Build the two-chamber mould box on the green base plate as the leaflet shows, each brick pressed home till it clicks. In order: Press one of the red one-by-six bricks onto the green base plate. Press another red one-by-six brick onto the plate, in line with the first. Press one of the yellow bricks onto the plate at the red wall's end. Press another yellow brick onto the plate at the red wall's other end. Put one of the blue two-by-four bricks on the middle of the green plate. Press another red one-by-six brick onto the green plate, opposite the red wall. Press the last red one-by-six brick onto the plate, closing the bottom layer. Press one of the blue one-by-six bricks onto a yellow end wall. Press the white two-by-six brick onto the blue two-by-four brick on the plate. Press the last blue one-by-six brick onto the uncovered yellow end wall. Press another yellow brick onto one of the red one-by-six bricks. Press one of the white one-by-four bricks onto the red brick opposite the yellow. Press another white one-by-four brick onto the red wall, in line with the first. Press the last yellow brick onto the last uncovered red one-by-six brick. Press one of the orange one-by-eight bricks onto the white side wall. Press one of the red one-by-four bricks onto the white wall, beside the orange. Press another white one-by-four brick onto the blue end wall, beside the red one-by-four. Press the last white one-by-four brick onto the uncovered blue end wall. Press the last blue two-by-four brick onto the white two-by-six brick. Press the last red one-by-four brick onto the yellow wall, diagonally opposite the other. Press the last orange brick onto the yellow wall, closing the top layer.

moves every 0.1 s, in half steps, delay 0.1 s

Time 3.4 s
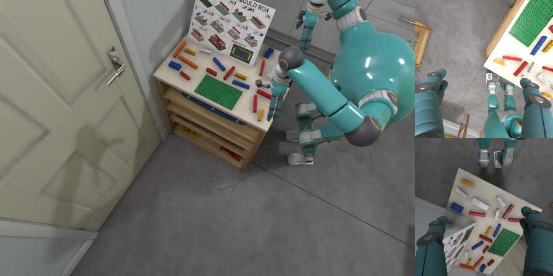C566 R609703460500600500497500400126t500425646i512574647m488574647e621659532 L566701377500600500503500600126t500575645i512426647m488426647e618661325

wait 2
B500502499
B501504497
B501506496
B501507495
B502509494
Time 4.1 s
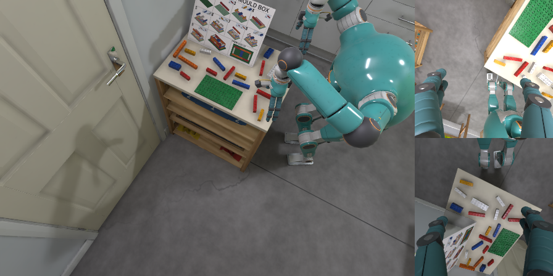C566 R608703459500600500496500400126t500425646i512574647m488574647e622659530 L565701376500600500504500600126t500575645i512426647m488426647e616661323

B502510492
B502512491
B502514490
B503516488
B503518487
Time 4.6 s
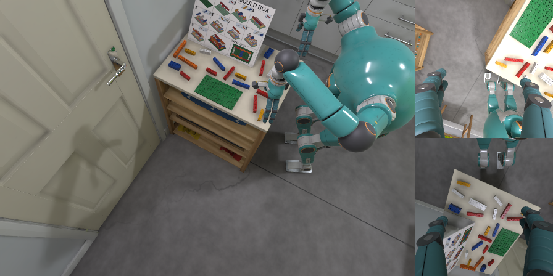C566 R608703455500600500492500400126t500425646i512574647m488574647e624659526 L562701374500600500508500600126t500575645i512426647m488426647e611661320

B504519486
B504520485
B504522484
B504524483
B505525482
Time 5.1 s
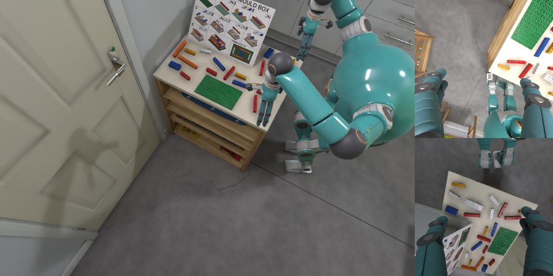C566 R607703450500600500487500401126t500425646i512574647m488574647e627659520 L557701371500600500513500599126t500575645i512426647m488426647e604661315

B505526481
B505528480
B506529479
B506530478
B506531477
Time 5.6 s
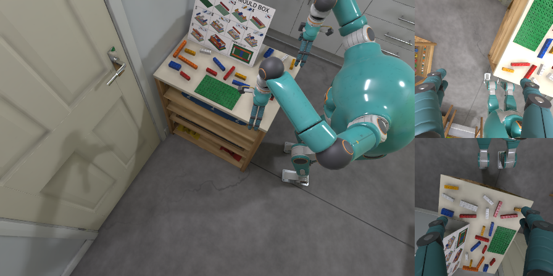C566 R606703441500600500480500402126t500425646i512574647m488574647e630659511 L550701367500600500520500598126t500575645i512426647m488426647e592661307

B506533476
B506534476
B507535475
B507535474
B507536474
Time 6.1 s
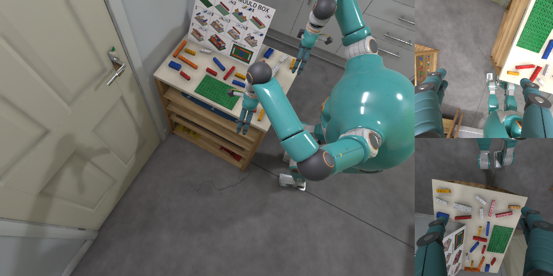C566 R603703432500600500471500404126t500425646i512574647m488574647e634659499 L540701362500600500529500596126t500575645i512426647m488426647e578661299

B507537473
B508538473
B508539472
B508539472
B508539471
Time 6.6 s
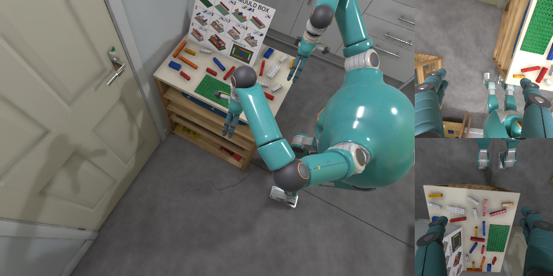C566 R598703420500600500460500408126t500425646i512574647m488574647e636659481 L528701358500600500540500592126t500575645i512426647m488426647e556661291

B508540471
B508540471
B508540470
B508540470
B508541470
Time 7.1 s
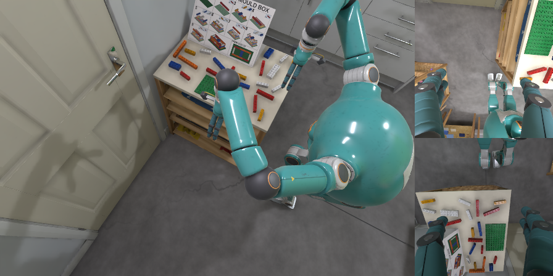C566 R592703410500600500450500413126t500425646i512574647m488574647e637659466 L516701356500600500550500587126t500575645i512426647m488426647e536661286

B508541471
B508541471
B508541470
B508540470
B508540471
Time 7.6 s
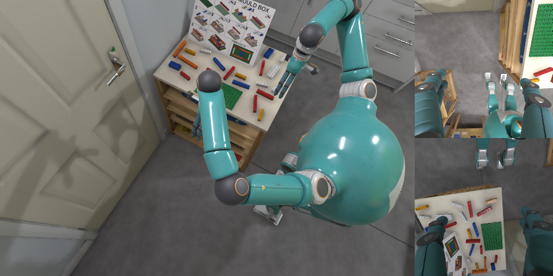C566 R585703399500600500441500420126t500425646i512574647m488574647e636659451 L503701355500600500560500580126t500575645i512426647m488426647e515661283

B508540472
B508539471
B507538471
B507538472
B507538473
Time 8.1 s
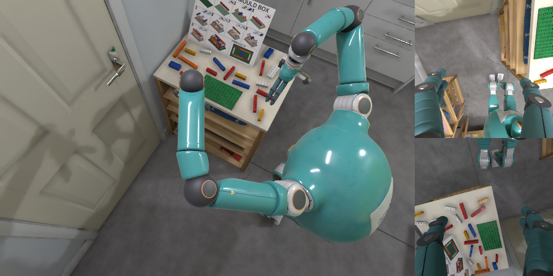C566 R578703391500600500433500426126t500425646i512574647m488574647e634659439 L492701355500600500567500574126t500575645i512426647m488426647e499661282

B508537473
B507536474
B507535475
B507534475
B506533476
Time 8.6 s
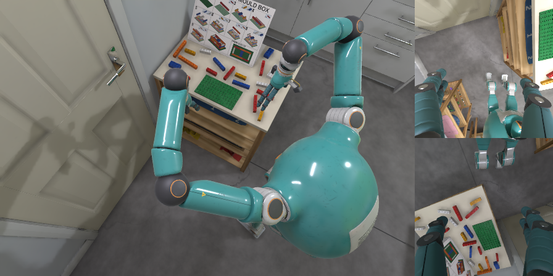C566 R570703384500600500426500433126t500425646i512574647m488574647e631659425 L481701356500600500574500567126t500575645i512426647m488426647e480661283

B506532477
B506531477
B506530478
B505529479
B505528480
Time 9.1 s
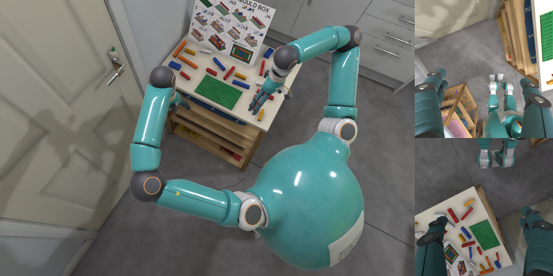C566 R562703378500600500420500440126t500425646i512574647m488574647e626659412 L470701359500600500580500560126t500575645i512426647m488426647e461661286

B505526481
B505524483
B504523484
B504522484
B504520485
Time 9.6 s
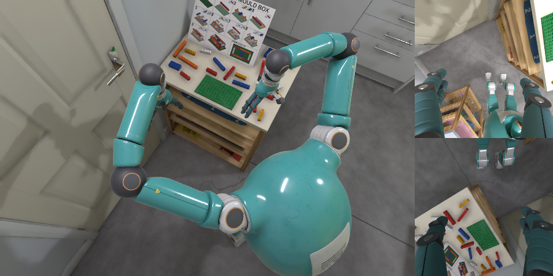C566 R555703373500600500416500445126t500425646i512574647m488574647e622659403 L463701361500600500584500554126t500575645i512426647m488426647e449661289

B504518486
B503517488
B502515489
B502514490
B502512491
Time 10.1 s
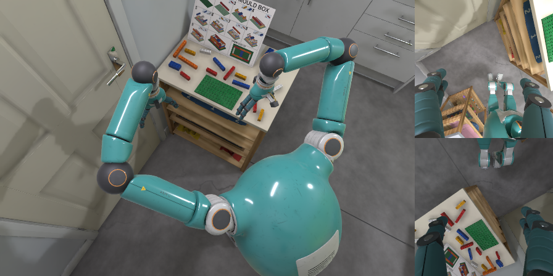C566 R552703371500600500414500449126t500425646i512574647m488574647e619659399 L459701362500600500586500551126t500575645i512426647m488426647e443661291

B502510493
B502508494
B501507495
B501505497
B501503498
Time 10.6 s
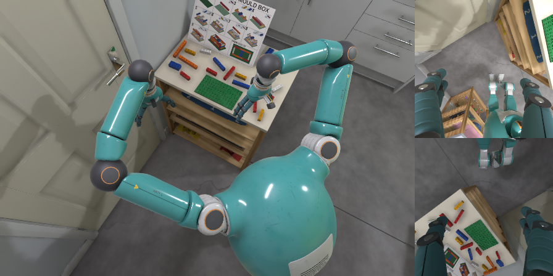C566 R549703370500600500413500451126t500425646i512574647m488574647e617659395 L456701363500600500587500549126t500575645i512426647m488426647e438661293

hold
hold
hold
hold
hold
Rt500503500i500497500m500497500 L497522501494500499500t500497500i500503500m500503500
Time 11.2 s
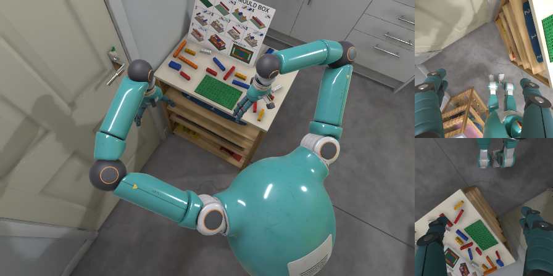C566 R549703370500600500413500451126t500425646i512574647m488574647e617659395 L456701364500600500587500548126t500575645i512426647m488426647e437661293

Rt500512500i500489500m500489500 L497548501489498499500t500488500i500512500m500512500
Ri500488500m500488500 L496578498483498498500t500488500i500512500m500512500
Rt500510499i500489499m500489499 L496602495477498497500t500490500i500511500m500511500
Rt500507499i500490499m500490499 L497630489471496496500t500493500i500511500m500511500e493542539
Rt500506500i500489500m500489500 L498648479466496496500t500494500i500511500m500511500e495548545
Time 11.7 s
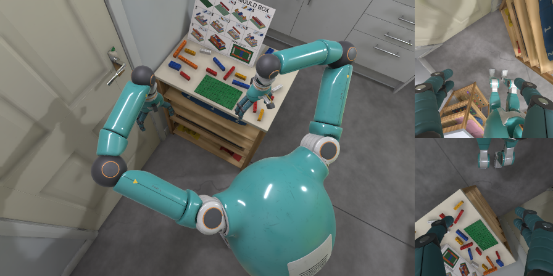C566 R549703370500600500413500451107t500437646i512561647m488561647e617659395 L455717363501599487587505549107t500563646i512439647m488439647e436666298

Rt500506500i500488500m500488500 L501656467463496497500t500494500i500511500m500511500e495556545
Rt500506500i500487500m500487500 L503656459463498497500t500494500i500511500m500511500e497564546
Rt500507500i500488500m500488500 L505654451466498496500t500493500i500511500m500511500e498570544
Rt500508500i500488500m500488500 L507650443468498497500t500492500i500511500m500511500e500574540
Rt500509500i500488500m500488500 L510646436469498500500t500491500i500512500m500512500
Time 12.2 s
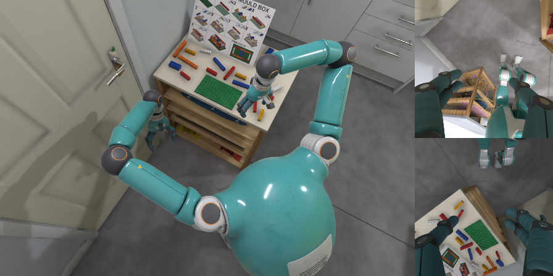C566 R549703370500600500413500451078t500448646i512542647m488542647e617659395 L456762351506588452586520548079t500552646i512456647m488456647e435686312

Rt500509500i500488500m500488500 L511644429470498501500t500491500i500512500m500512500
Rt500509500i500488500m500488500 L513642426473498500500t500491500i500512500m500512500
R502502501t500509500i500488500m500488500 L513640421473500500500t500492500i500512500m500512500e512592524
R505506507t500512500i500495500m500495500 L517636419478500500500t500489500i500506500m500506500e515596519
R511514519500498500500t500512500i500495500m500495500 L519634415479500501500t500488500i500505500m500505500e519598512
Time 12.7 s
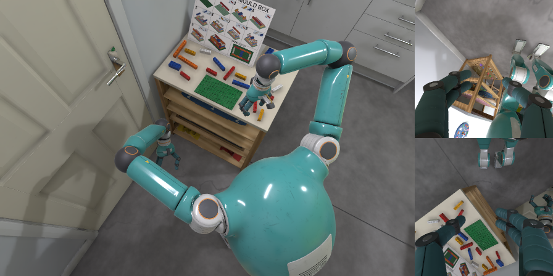C566 R549703370500600500413500451047t500461646i512525647m488525647e618659396 L459801330507571430585532541049t500540646i512473647m488473647e437711319

R519526532500494500500t500512500 L521634412483498503500t500488500e522600505
R529536544500490500500t500502500i500499500m500499500 L523630411486498502500t500496499i500505499m500505499
R539548556500488500500t500508498i500492498m500492498 L528628411488498501500t500487496i500512497m500512497
R545556566500484500500t500504500i500499500m500499500 L531626408493498501500t500495499i500503499m500503499
R548562574500480500500t500509498i500495499m500495499 L536622404495498502500t500487497i500507498m500507498
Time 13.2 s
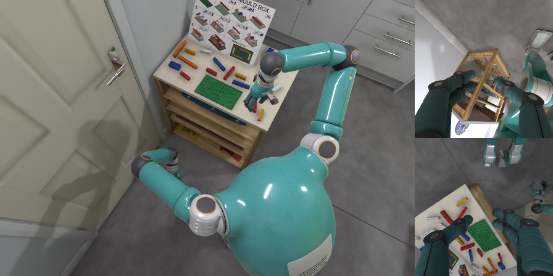C566 R555711380500600500416500446033t500472645i512522646m488522646e626666397 L465833309508561421585538537030t500527645i512480646m488480646e443735319

R548564577500478500500t500518494i500488496m500488496 L538620400496498503500t500502501i500494501m500494501
R548564577502478501500t500501501i500502501m500502501e559532485 L543616398499496502500
R551562576502476501500t500496502 L547612396501496503500
R551562576502476501500 L551606391501496503500i500497501m500497501
R550564577503476499500 L552602390503496504500t500501501
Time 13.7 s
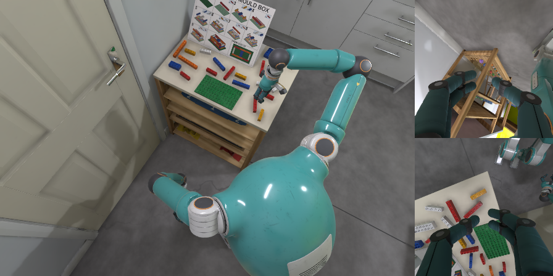C566 R570730402500600499430499428022t500480645i512519646m488519646e645679394 L478869278509558419583541539029t500524645i512478646m488478646e459767304

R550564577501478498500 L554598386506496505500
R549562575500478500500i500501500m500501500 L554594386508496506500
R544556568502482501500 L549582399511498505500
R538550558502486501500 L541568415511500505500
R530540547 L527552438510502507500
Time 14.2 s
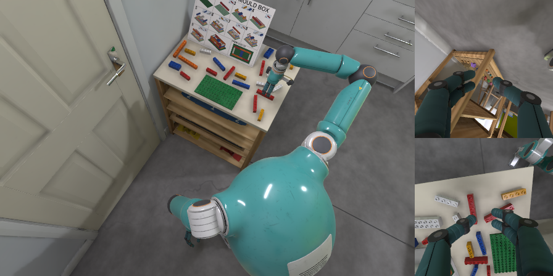C566 R583746421500600500445500416027t500478645i512521647m488521647e651685392 L493893249509562422579542544030t500524646i512477647m488477647e478784285

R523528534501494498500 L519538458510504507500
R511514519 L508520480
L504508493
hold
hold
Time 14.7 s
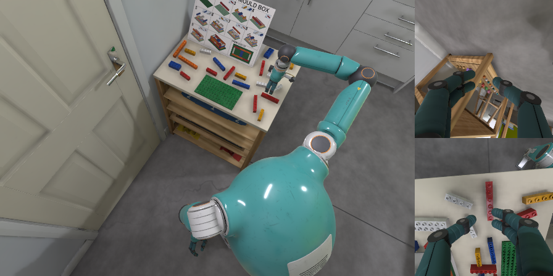C566 R587751428501600500449500414027t500478645i512521647m488521647e652686392 L496900241506566425578543545030t500524646i512477647m488477647e485787280

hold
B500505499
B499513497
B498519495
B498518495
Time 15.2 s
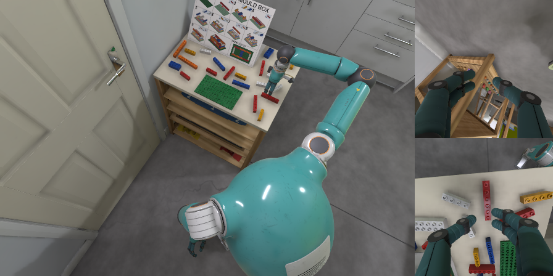C566 R584751425501600500448500415027t500478645i512521647m488521647e649686389 L492900239505566425579543544030t500524646i512477647m488477647e481787278

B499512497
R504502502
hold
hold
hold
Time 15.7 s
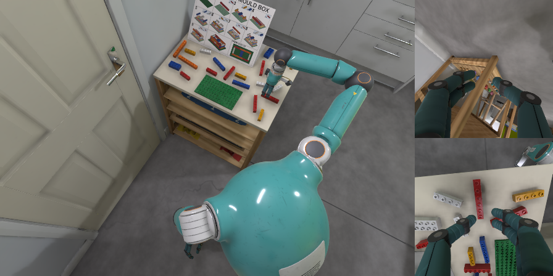C566 R583751423501600500447500415027t500478645i512521647m488521647e647686387 L489900238505566425579543544030t500524646i512477647m488477647e479787277

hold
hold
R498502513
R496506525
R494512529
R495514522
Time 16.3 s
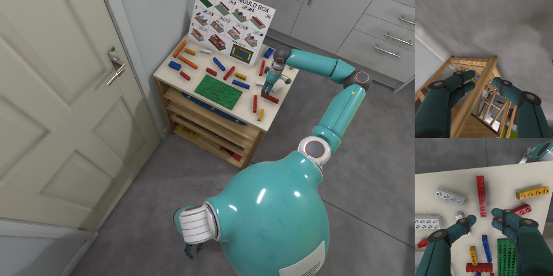C566 R582753427501600500447500415027t500478645i512521647m488521647e645687389 L489900238505566425579543543030t500524646i512477647m488477647e479787277

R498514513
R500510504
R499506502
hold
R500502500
